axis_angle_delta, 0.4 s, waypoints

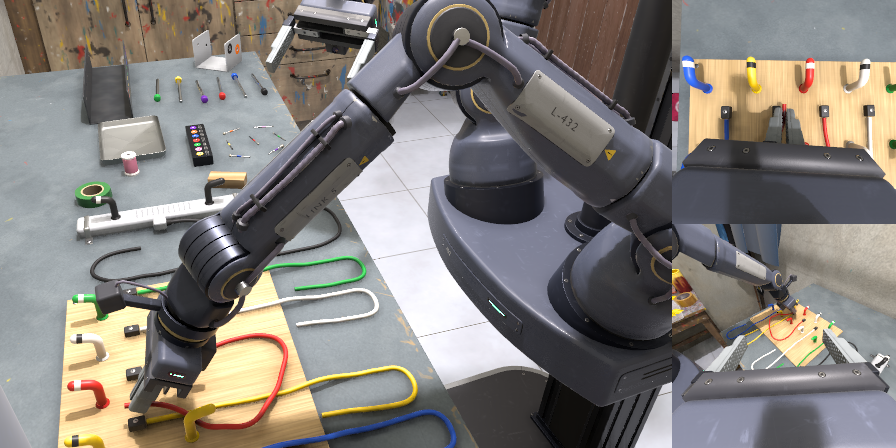R 353 -204 311, 63 66 -41, 74 -67 4, 110. L 660 51 46, 49 -10 -86, -16 -99 2, 5. Camera 624 584 639, -30 -76 -58, -93 36 0

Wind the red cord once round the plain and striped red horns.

right position: 0.0 0.0 0.0; rotation: -0.42 -0.61 0.67 0.1
left position: 8.2 -0.4 -0.1; rotation: 0.26 -0.56 -0.78 6.5; gripper: 0.0
